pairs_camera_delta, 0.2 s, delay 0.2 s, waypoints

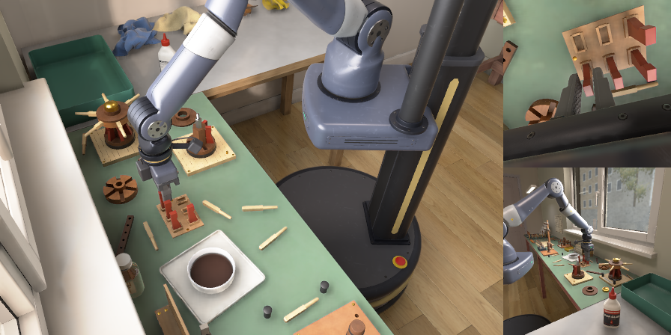R -201 60 1026, -1 70 72, 48 63 -61, 18. Base. Camera 833, 1 -70 -72

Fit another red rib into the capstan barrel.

position x=-1 y=+0 z=+0 grip=-18 | base forward=+0 left=-1 turn_left=+0.0
